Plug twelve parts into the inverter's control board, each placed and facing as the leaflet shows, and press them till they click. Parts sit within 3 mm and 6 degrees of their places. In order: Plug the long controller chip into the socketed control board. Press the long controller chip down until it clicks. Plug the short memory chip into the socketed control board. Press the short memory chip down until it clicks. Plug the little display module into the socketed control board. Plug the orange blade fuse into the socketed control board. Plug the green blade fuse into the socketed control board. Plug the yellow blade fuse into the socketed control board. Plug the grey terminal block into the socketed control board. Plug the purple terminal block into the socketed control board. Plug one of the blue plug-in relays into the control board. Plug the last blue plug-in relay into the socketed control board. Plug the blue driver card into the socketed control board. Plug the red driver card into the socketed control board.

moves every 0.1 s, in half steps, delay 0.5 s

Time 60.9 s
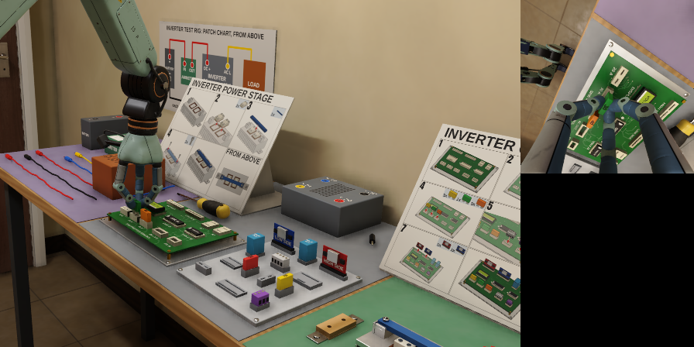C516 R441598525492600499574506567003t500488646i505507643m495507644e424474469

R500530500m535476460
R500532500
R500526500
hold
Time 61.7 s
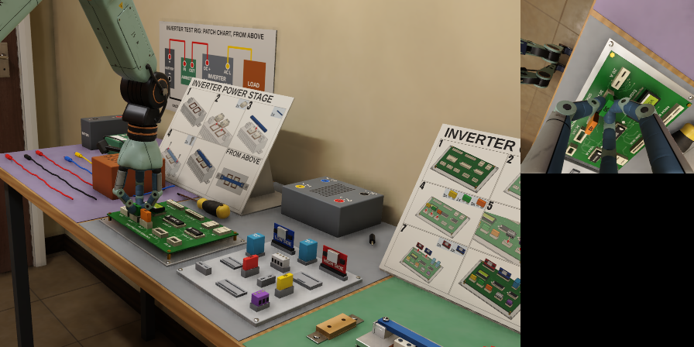C516 R441601524493600499574506567003t500489645i504508643m495507644e424475470

Rt500497500i503502500m497502500
Rt500498499
hold
R500496500
R500480500500498500500
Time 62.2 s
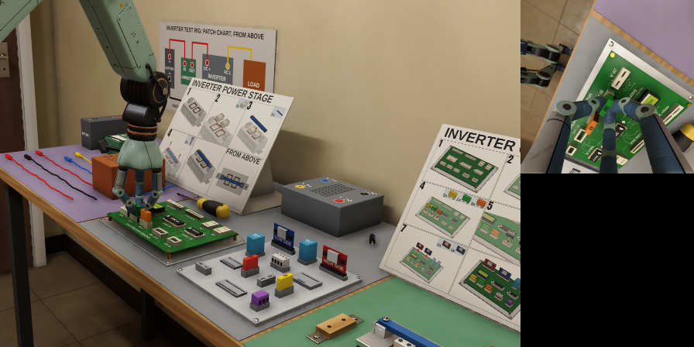C516 R441601524492600499574506567005t500488646i505508643m494508645e424475470

R505462495500496500500t500497500i503501501m495502501
R526458476502488499500t500495501i506501502m493501501
R551466451502476499500t500496501i508500502m493501501
R572478431502464499500t500498501i507500502m495500501
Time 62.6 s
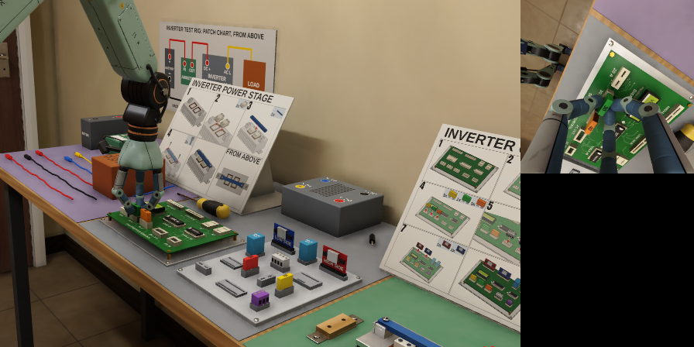C516 R441601524492600499574506567011t500484645i508510643m492509644e424475470

R587492420502454499500t500499501i505500502m497500501
R591498415502446499500m498500501
R591500415503442497500m498500501
R591500415503438497500
